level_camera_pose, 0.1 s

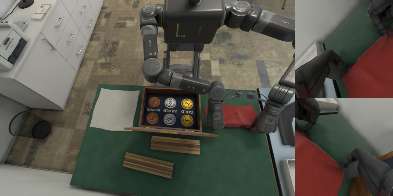R 257 815 218, 0 100 0, 6 0 -100, 0, tips 15 36 124, 17 50 125, 6 45 63, -10 43 56, -22 42 51. L 444 816 195, 0 100 1, 29 -1 96, 0, tips 16 -39 123, 17 -54 124, 6 -45 63, -10 -43 56, -22 -42 51. Base. Camera 835, -10 89 43, 99 11 0
R564704304500600500506500400000t500500500i500500500m500500500r500500500l500500500 L611704299500600501529499596000t500500500i500500500m500500500r500500500l500500500 B500500500

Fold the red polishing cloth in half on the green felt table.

Rt501504498i500499499m500500501r500500501 Lt500499500i499499500m500500502r500501501l501500500
